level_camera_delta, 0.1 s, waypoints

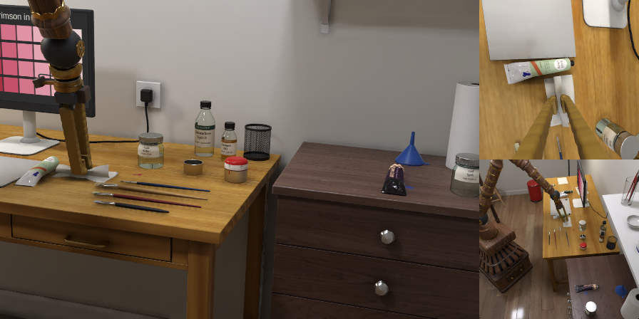R -391 457 1548, 5 97 25, 20 -26 94, 8. Camera 490, 1 26 96, 100 -5 0

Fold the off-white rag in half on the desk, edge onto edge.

R497491487499500500537
